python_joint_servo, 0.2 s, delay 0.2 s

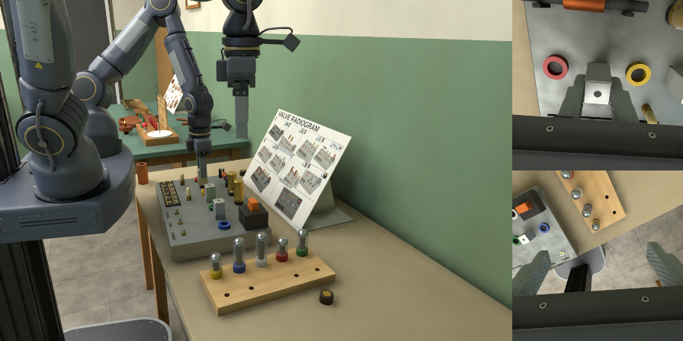R joints 7 9 0 92 -20 77 9, 421 -337 374, 0 1 -100, -21 -98 0, 110. L joints -6 43 5 120 -51 30 64, 376 129 103, 0 0 -100, 11 -99 0, 27. Torso joints 586. Base. Camera 292 -1012 538, 21 91 -35, 97 -22 1
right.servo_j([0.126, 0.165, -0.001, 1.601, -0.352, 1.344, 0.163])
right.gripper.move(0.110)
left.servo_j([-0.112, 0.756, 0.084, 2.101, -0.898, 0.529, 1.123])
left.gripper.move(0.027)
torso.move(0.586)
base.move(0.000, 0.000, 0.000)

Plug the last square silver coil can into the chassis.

left.servo_j([-0.108, 0.766, 0.079, 2.098, -0.903, 0.517, 1.121])
left.gripper.move(0.018)
